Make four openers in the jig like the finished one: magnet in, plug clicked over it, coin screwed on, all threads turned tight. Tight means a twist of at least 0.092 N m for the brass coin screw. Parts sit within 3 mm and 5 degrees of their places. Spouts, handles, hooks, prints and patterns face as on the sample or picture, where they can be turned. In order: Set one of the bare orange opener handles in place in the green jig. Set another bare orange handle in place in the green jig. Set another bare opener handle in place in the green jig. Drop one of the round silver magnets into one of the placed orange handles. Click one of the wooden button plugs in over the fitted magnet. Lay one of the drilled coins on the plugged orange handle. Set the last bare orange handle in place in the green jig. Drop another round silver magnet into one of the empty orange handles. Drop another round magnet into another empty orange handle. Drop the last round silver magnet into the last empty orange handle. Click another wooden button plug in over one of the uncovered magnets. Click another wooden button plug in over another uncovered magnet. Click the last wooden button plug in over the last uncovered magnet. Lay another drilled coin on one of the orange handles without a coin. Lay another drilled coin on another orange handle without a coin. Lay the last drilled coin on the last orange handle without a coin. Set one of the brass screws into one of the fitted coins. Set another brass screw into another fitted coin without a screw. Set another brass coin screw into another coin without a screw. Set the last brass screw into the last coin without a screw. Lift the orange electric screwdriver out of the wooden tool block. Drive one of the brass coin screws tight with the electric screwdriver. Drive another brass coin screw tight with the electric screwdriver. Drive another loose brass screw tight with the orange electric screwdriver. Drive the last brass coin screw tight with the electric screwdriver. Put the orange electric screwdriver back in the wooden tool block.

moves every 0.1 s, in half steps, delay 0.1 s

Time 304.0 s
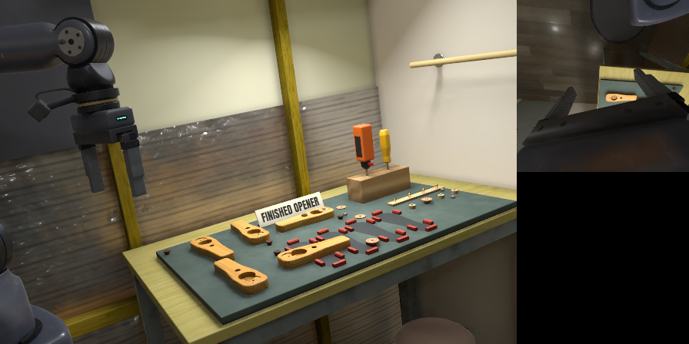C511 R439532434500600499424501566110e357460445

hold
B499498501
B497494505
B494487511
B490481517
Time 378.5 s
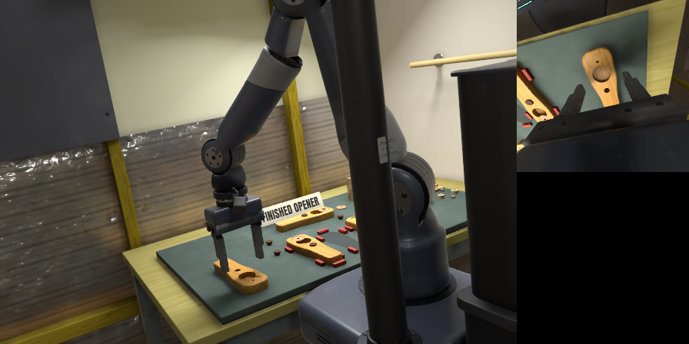C511 R480589481500600500415500447072e527464458

R502504501
R502510501
R502522501
R502532501
R502528501
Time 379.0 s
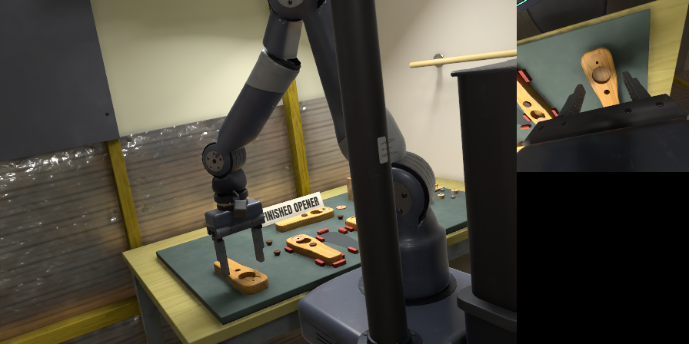C511 R480591481500600500415500447072e524465459

R502520501
R502512501
R502508501
R502504501
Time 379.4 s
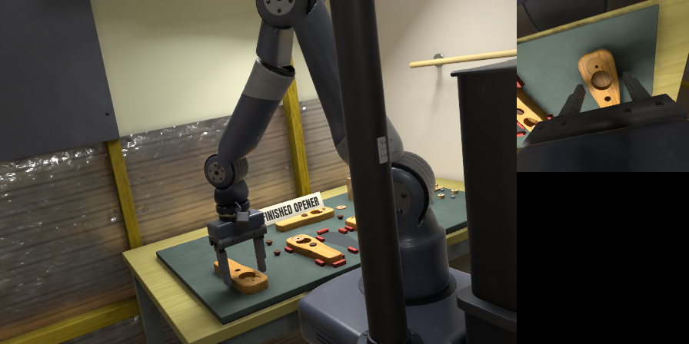C511 R480596481500600500415500447072e520467461

R502502501
hold
hold
R502500501502500501460
R502500501502500501460
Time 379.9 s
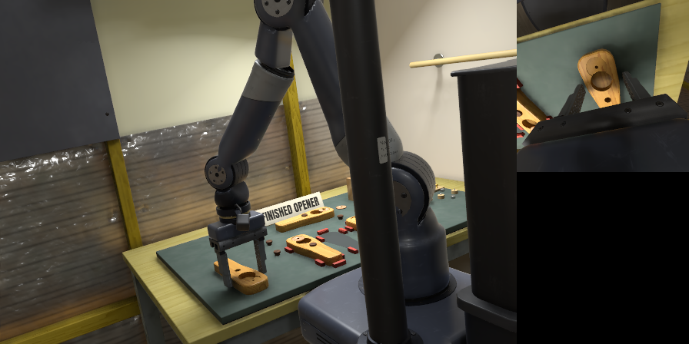C511 R480597481500600500415500447072e520467461

R502498501500500500460
R502498501500500500460
R500498500500500500490
R500500500500500500490
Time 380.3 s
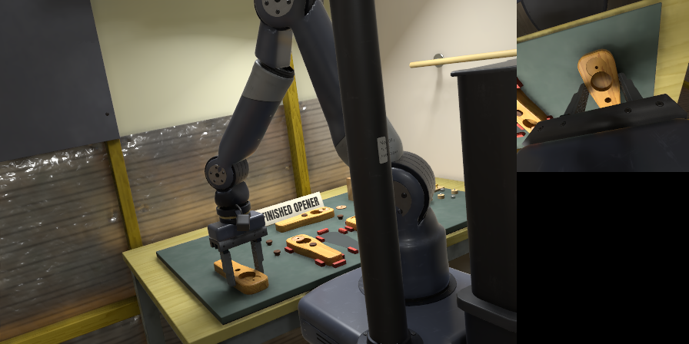C511 R480597482500600501415501447057e520467461

R502500501500500500490
hold
hold
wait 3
R502486501
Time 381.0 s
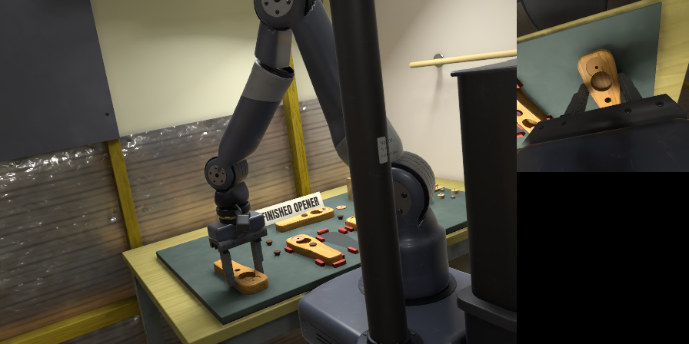C511 R480597481500600501415501447057e520467461

R502472501500502500500
R507456504500510500500
R516448511500522500500
R525460521500540500500
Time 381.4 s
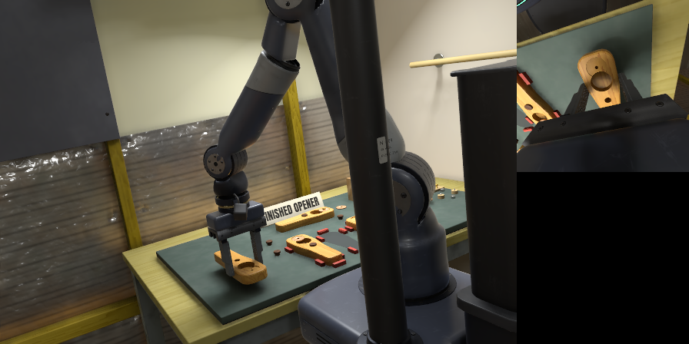C511 R481590482501600501412501452057e524465459

R534482528500554500500
R537496531500560500500
R537498531500562500500
R539498531500564500500
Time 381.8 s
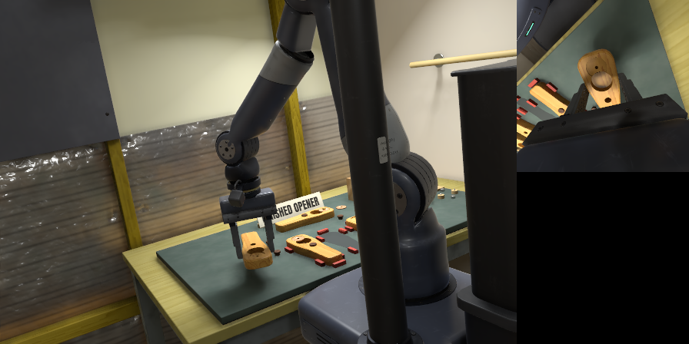C511 R488587488500600500400501491057e532463458

R539500531502564501500
R539500533502564499500
R537498531501562498500
R539498531500564500500
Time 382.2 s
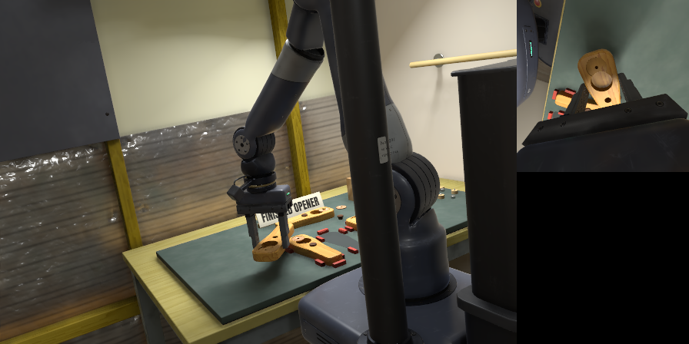C511 R496587495501600501408501540057e535462460

R539500531500562500500
R539500531500562500500
R537498531502564499500
R537498531502562499500
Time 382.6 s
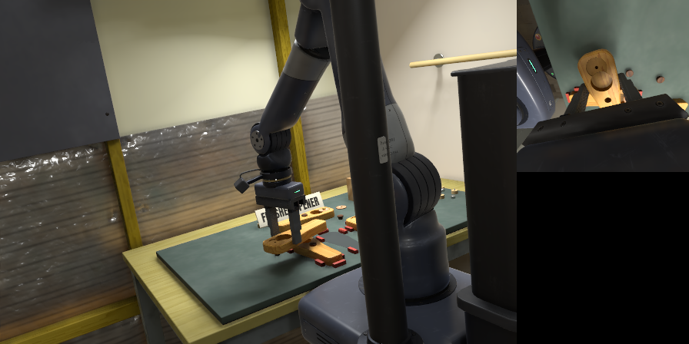C511 R505587501501600500438501578057e538462461

R537500531500562500500
R539500533500564500500
R537498533501562498500
R537498531501562498500
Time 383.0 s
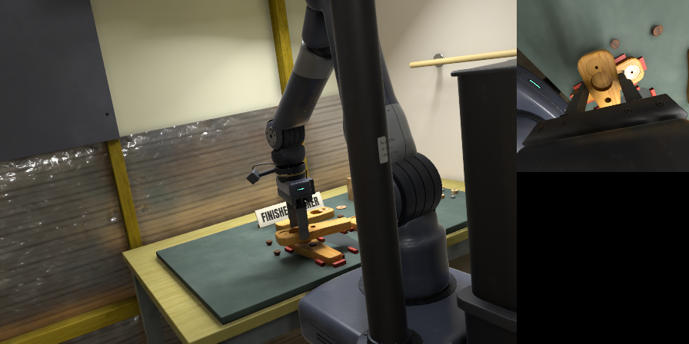C511 R513587508501600500482500598057e540462464

R538500529500564500500
R539500531500564500500
R539498531501562498500
R539498531501562498500
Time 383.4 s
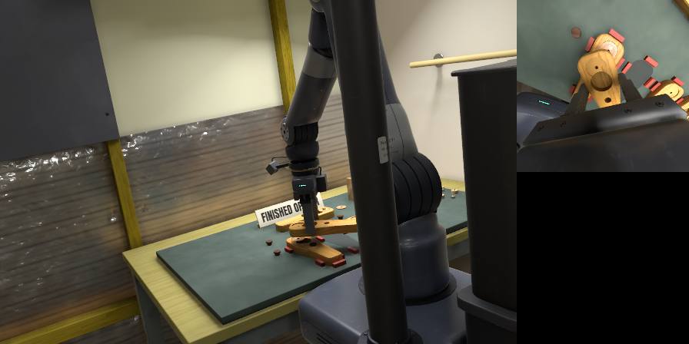C511 R522587515501600499530501595057e542463466

R537500531502564499500
R537500531502564501500
R537500531500560500500
R534510528500554500500
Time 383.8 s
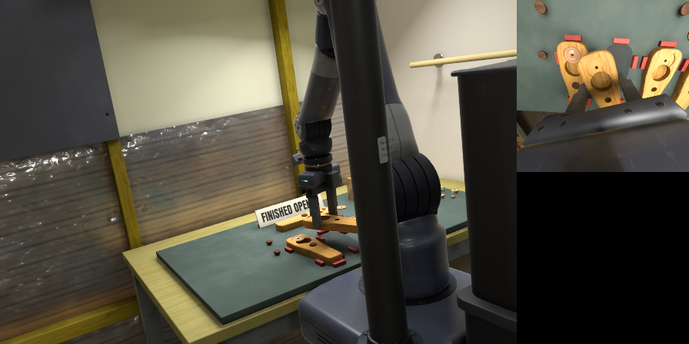C511 R530587522500600500571500570057e545463470

R527522522501546498500
R517524513501530498500
R507520506500512500500
R502512501
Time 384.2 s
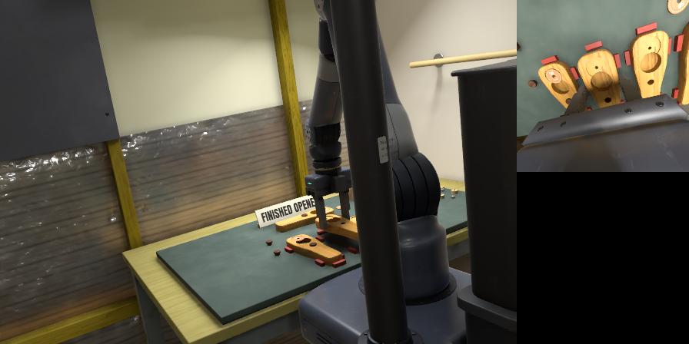C511 R535591526501600499588500547057e545465476

hold
hold
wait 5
R502506499
R502512499
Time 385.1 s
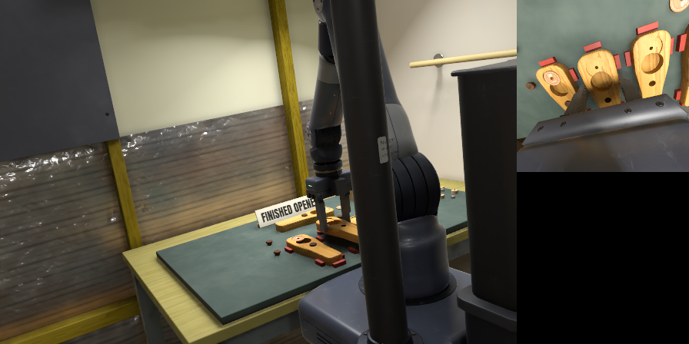C511 R535592526500600499589500546057e545466477

R501514498
R501514498
R500514500
R502512501
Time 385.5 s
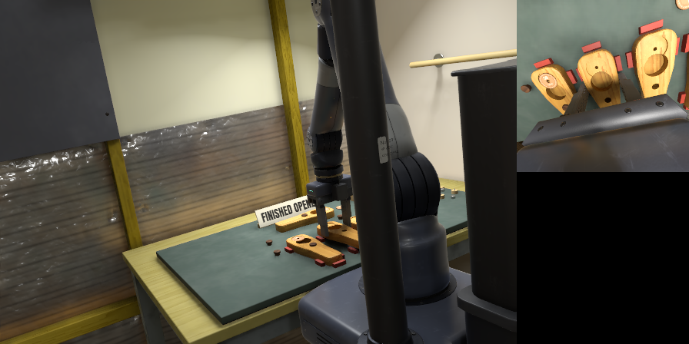C511 R535596525500600499589500547057e545467480

R501508498
R501504498
hold
hold
R500500500500500500510
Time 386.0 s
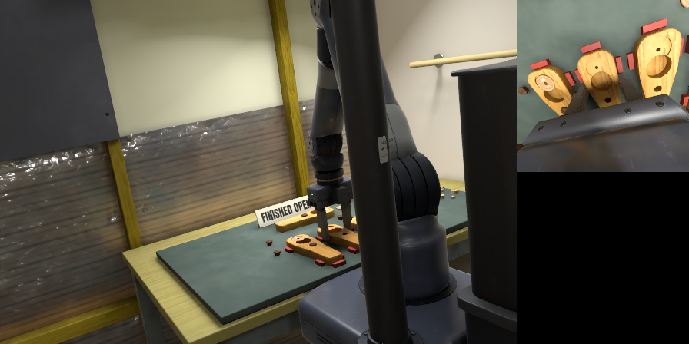C511 R535597525500600500589500547057e544468482

R500500500500500500509
hold
R502500499
hold
hold
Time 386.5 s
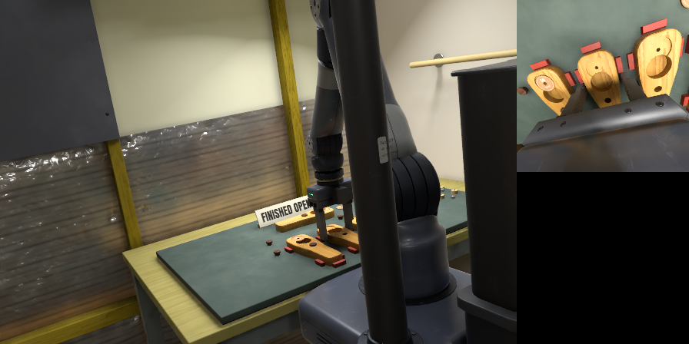C511 R535597525500600500589500547066e544468482

hold
R500490500
R500476500
R499448498500490500500
R497422495500478500500
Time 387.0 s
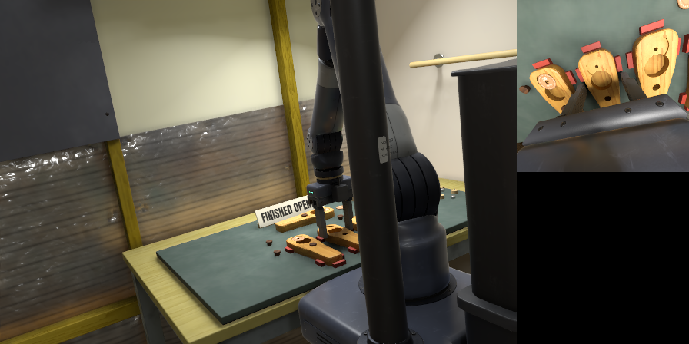C511 R535595526500600500589500547066e545467480

R496408493500460500500
R495400488500444500500
R495404486500436500500
R493412488500432500522
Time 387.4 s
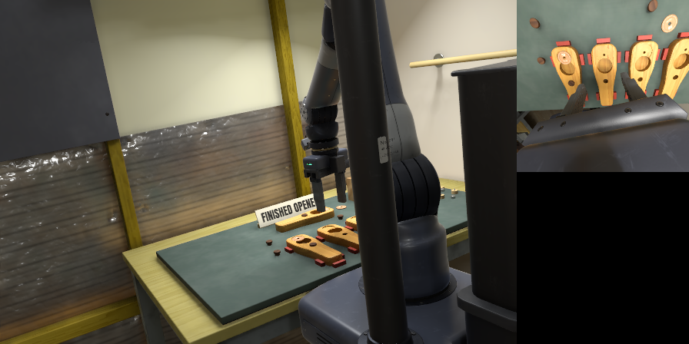C511 R534576524501600500572499570066e548461463

R493436488498432499500
R493466488498434499500
R492484490500432500500
R493494488500432500500
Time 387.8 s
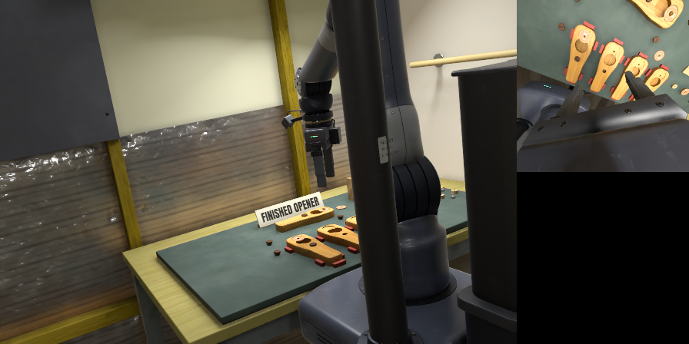C511 R533562521501600500528500596085e551460452

R493500488498432499500
R493500488499432502500
R495500488499432502500
R495500488500434500500
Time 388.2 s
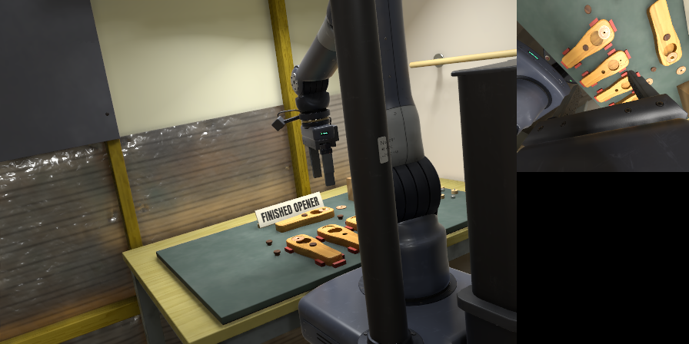C511 R531561519501600500477500597088e551460449

R493500488500432500500
R493500488500432500500
R493500488500432500500
R493500488500432500500
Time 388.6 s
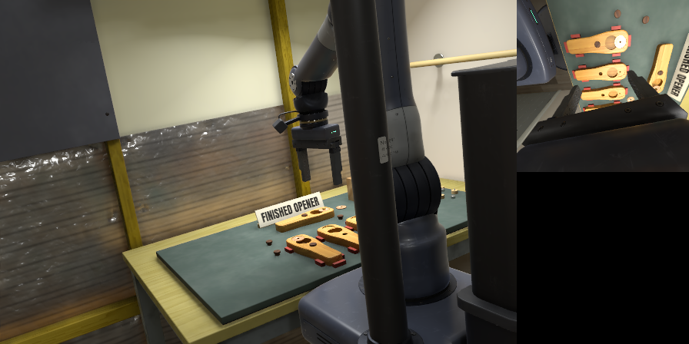C511 R529561516501600500432500573088e552460447

R493500488498434499500
R493500488498434499500
R493500488499432502500
R493498488499434502500
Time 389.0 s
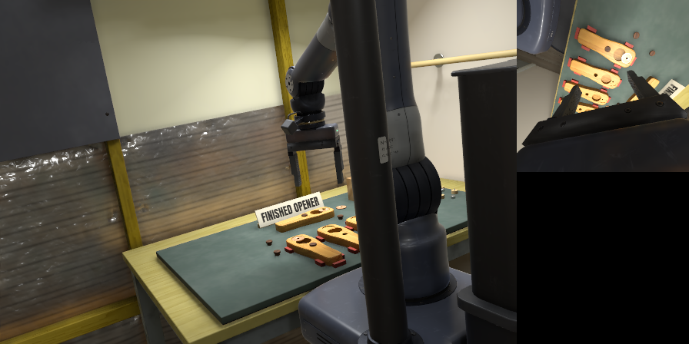C511 R527561513501600500405501530088e552460446

R493498488500432500500
R493500488500434500500
R495502488500438500500
R496502491500448500500
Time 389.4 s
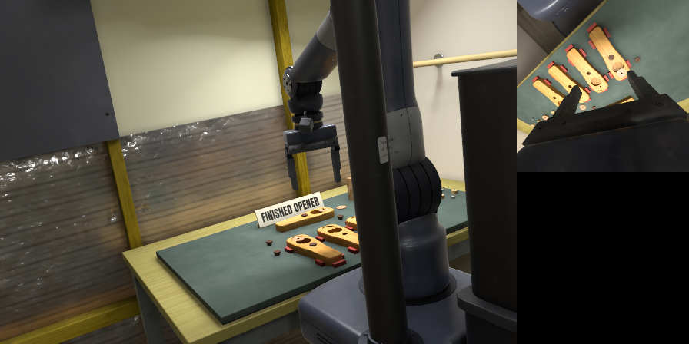C511 R526561511501600500402501479088e553460444

R498510493500468500500
R499516498500486500500
R500510500
hold
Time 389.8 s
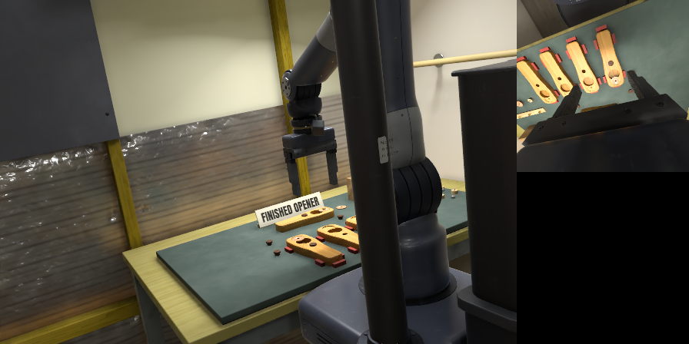C511 R525563509501600500411501454088e553460444

hold
B500498500
B500490499
B500478499
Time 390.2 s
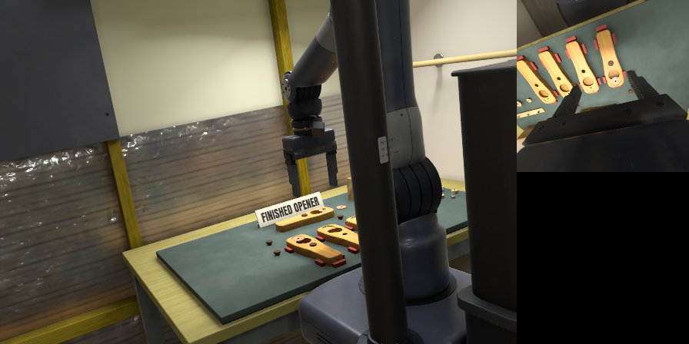C511 R525563509501600500411501454088e553460444

B500467498
B499457498
B499450497
B499444497
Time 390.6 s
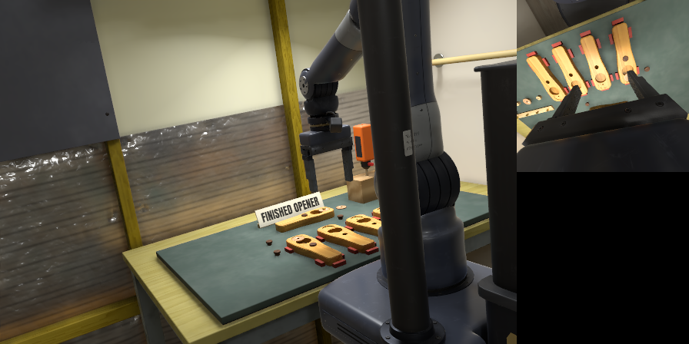C511 R537563516501600500411501455088e565460451

B499439497
B499437496
B499434496
B500437496
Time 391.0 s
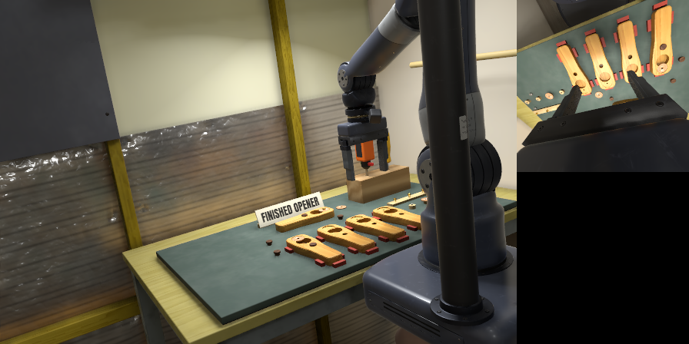C511 R561563528501600500410501456088e589460463

B500440497
B499444497
B499452497
B499460498
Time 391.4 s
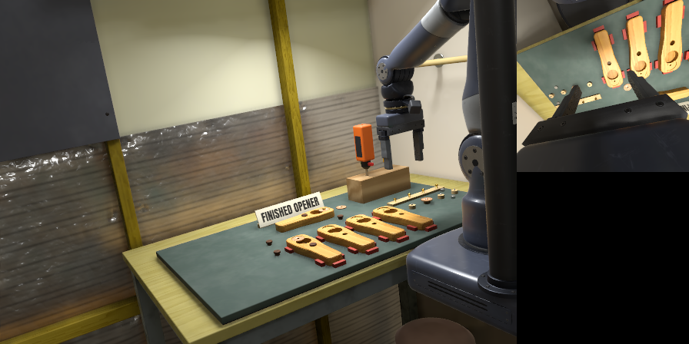C511 R586563541501600500410501456088e613460475

B500471499
B500481499
B500492499
hold
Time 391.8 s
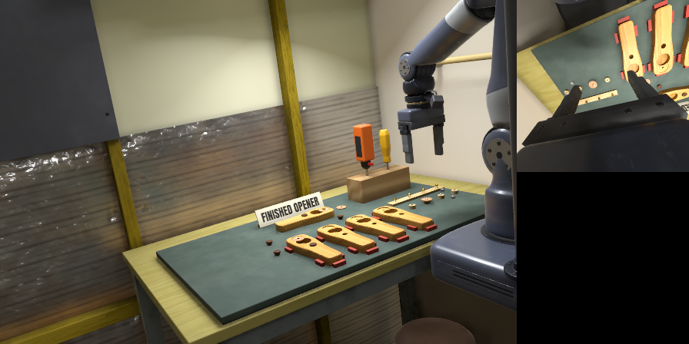C511 R599563547501600500410501457088e625460481

hold
R500500500
hold
hold
hold
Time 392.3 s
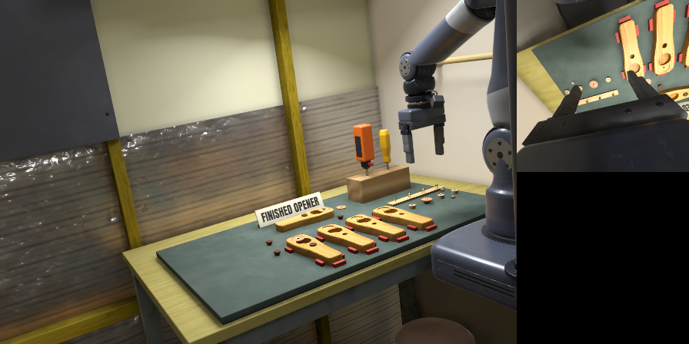C511 R599563547501600500410501457088e625460482

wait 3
R505500504500500500460
R510504509500500500460
R525514523500498500460
R540528538500498500460
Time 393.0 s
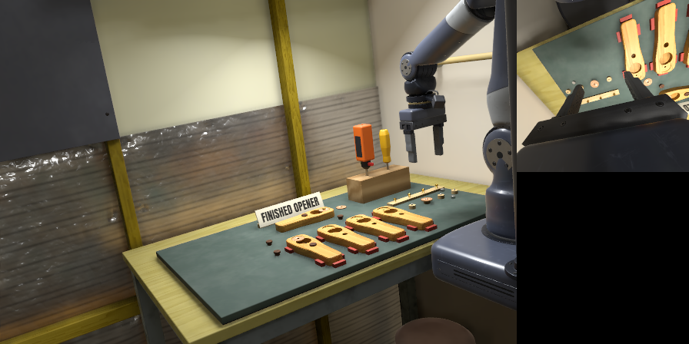C511 R600564548501600500410501457073e625460482

R552542552500498500461
R559552557
R561556558500498500500
R560558556
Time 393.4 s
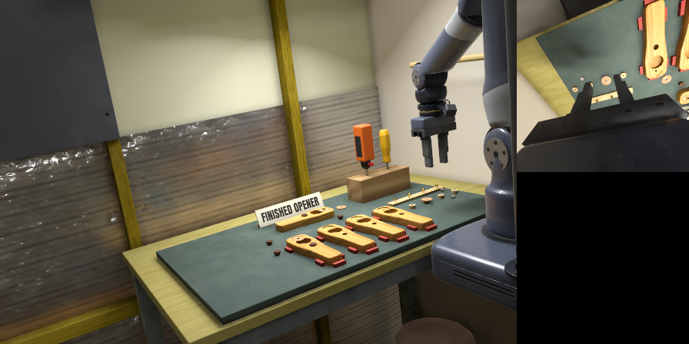C511 R611572558501600500410500456037e623460494

R553558550502498501500
R543556541
R526550526
R513542512
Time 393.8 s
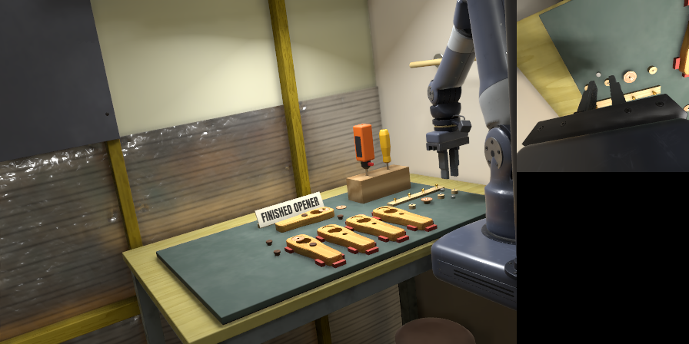C511 R622585569500600500411500454025e624464512

R503526503501498498500
R501512498
R500504500
hold
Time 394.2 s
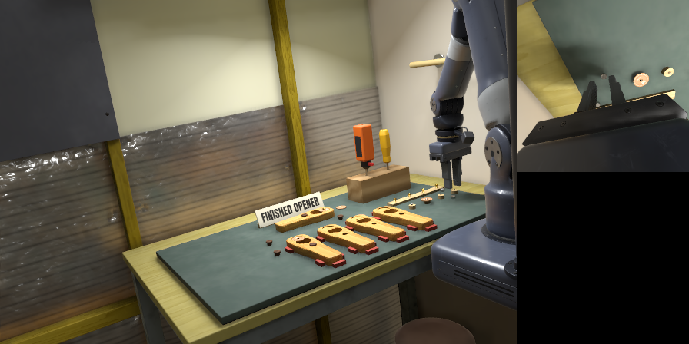C511 R624592570501600500411500453025e624467518

hold
R501498498
hold
hold
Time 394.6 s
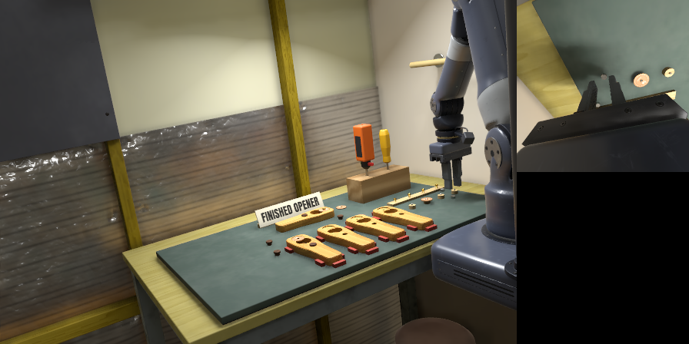C511 R624592570501600500411500454025e624467519

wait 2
R500506500
R500516500
R499524498
R499528498
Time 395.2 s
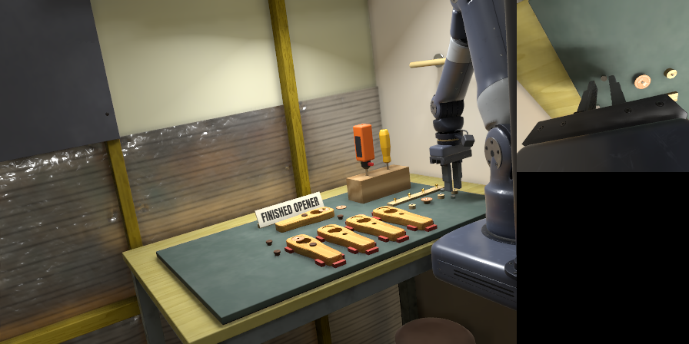C511 R624594570501600500411500454025e624468520

R499522498
R500512500
R501506498
hold
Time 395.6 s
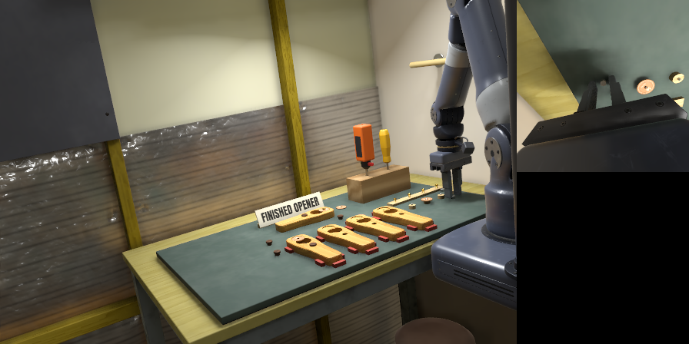C511 R624598570501600500411500453025e624469524

hold
R500500500
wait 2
R502500501502500501483
hold
R501498498
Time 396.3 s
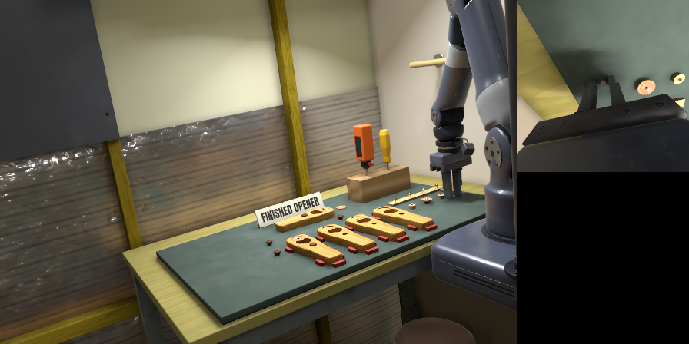C511 R624599570500600500411501453019e624470524

hold
hold
R500500500500500500497
R500500500500500500497
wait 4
R501490498
